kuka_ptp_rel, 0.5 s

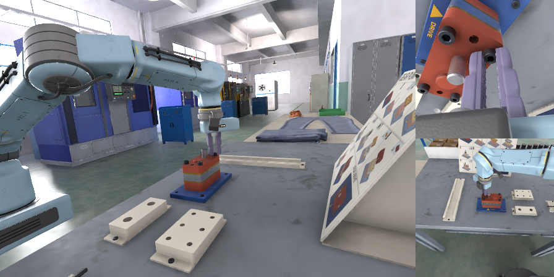R joints -86 -65 -106 79 -91 96 -93, 363 -516 94, 0 1 -100, 69 -72 0, 11. Torso joints 499. Camera -171 -785 237, 87 46 -18, 45 -89 -8

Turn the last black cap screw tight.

PTP_REL {A1 -0.50, A2 -0.37, A3 0.41, A4 -0.30, A5 -0.69, A6 0.59, A7 53.09}
GRIP(0.0)
